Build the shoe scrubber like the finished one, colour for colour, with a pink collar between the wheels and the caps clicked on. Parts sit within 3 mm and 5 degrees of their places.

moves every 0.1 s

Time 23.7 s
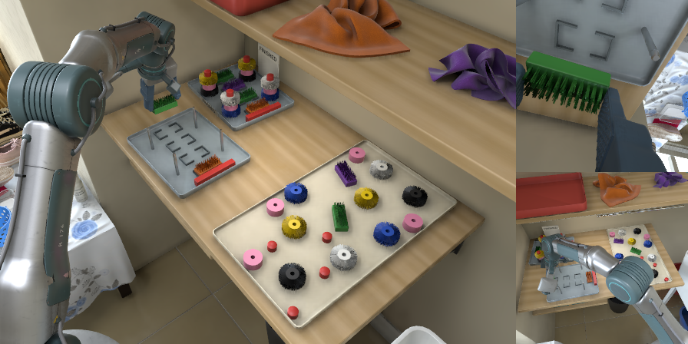C544 R428675495476594525421497438066e426594387

hold
R500499499
hold
hold
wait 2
R501497498
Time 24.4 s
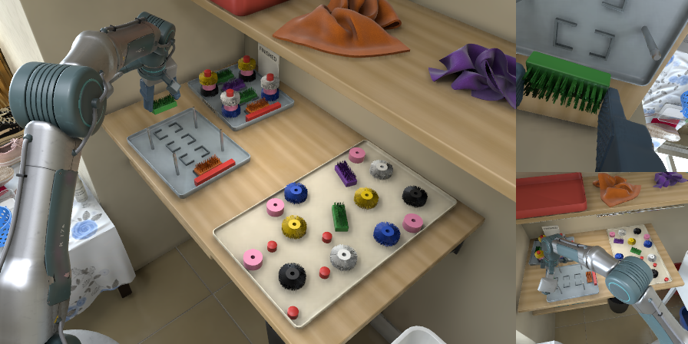C544 R427676495476594525422497437066e426594388

hold
hold
hold
R499509499
R499520499
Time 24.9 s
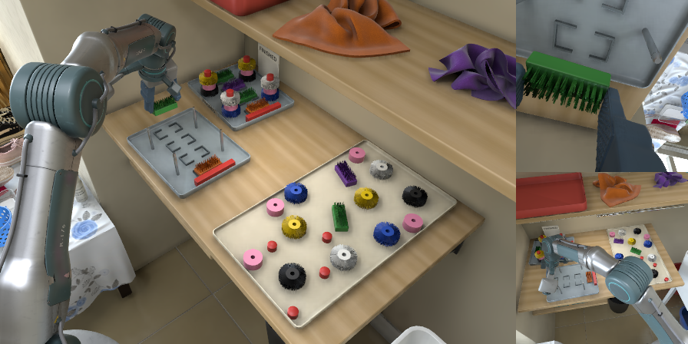C544 R428678495476594525422497437066e426595388

R499531499
R500535499
R500529499501500500500
R500519498
R500508498
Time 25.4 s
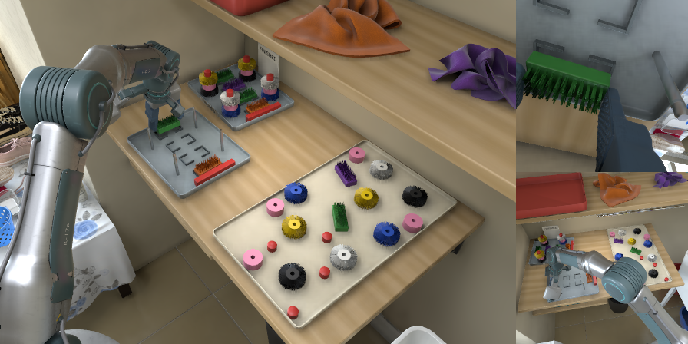C544 R427693495476594525422497437066e427598391

R500504499
R501501500
R502500500
R501500500
R501501500501500499500
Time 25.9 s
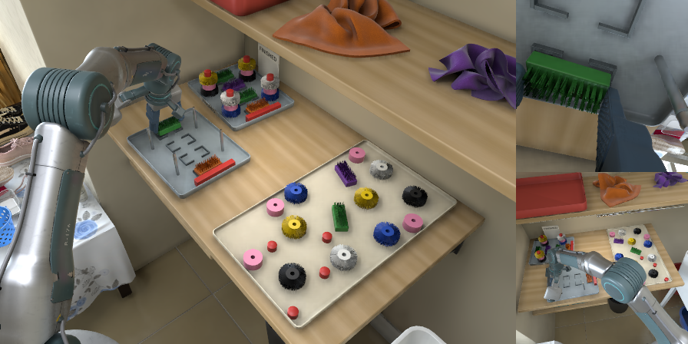C544 R428695496476594525422497437066e427599392

R500501500501500498500
R499501500503499499500
R499502500508499503500
R501502498512500507500
R501501498508501505500
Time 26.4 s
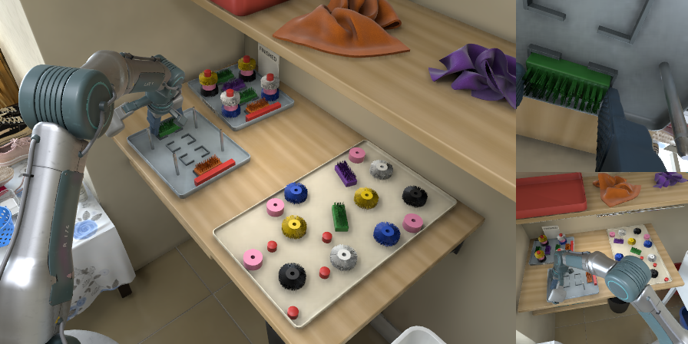C544 R428696495471589536423501436066e428597389

R501499498
R500499499500500500500
hold
hold
R500499499500500500510
R500499499500500500508
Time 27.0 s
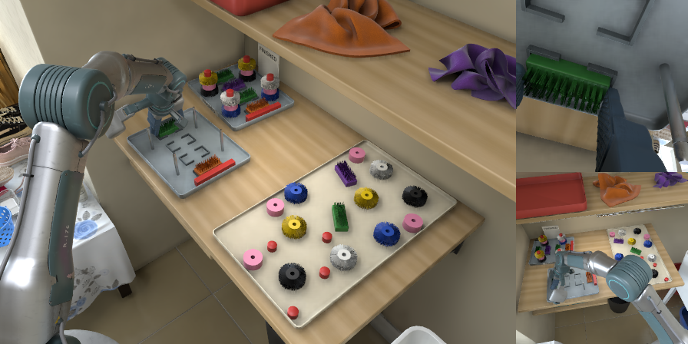C544 R428696495471588537423501436066e429596389

hold
hold
R500498499
hold
R500497499
R499488498
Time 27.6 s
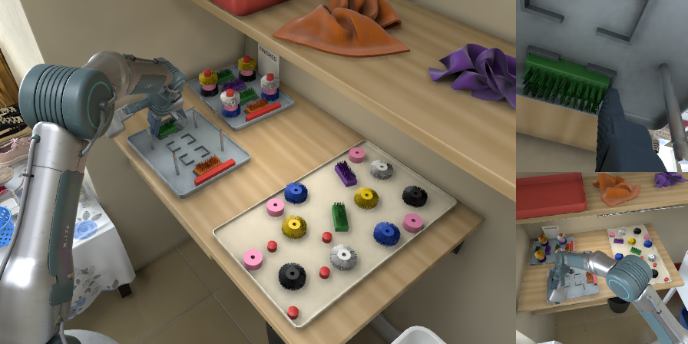C544 R428696495471588536423500437074e429596389

R500476498
R504458495
R511447491
R525450482501501500500
R538465473501502500463
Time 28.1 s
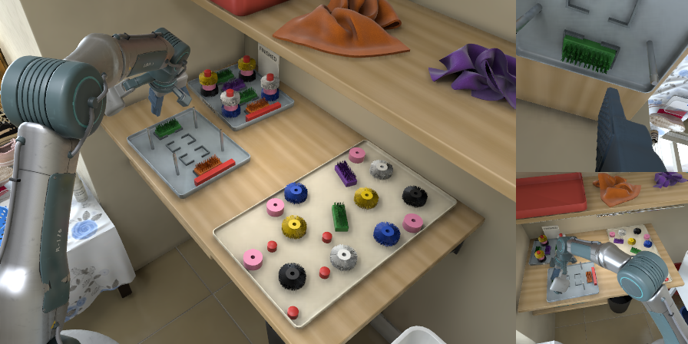C544 R433676491471588537422501437074e429588380

R542483471500503501500
R541497473500503501500
R545506473501503500500
R551508470501504500500
R556508468501505501500
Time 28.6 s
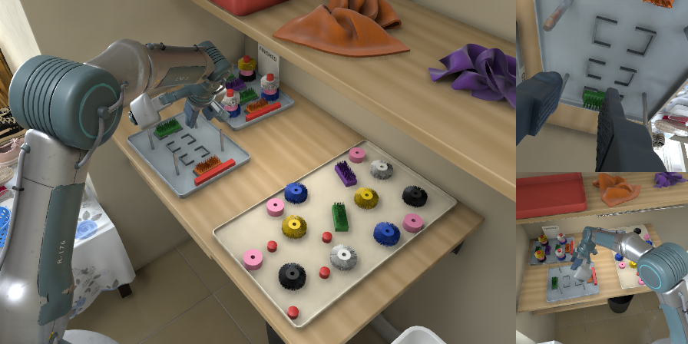C544 R457674476472587540419501442037e438583370

R558508470501506501500
R559509473501506500500
R560509475501506500500
R561508477501506501500
R562508478501506501500
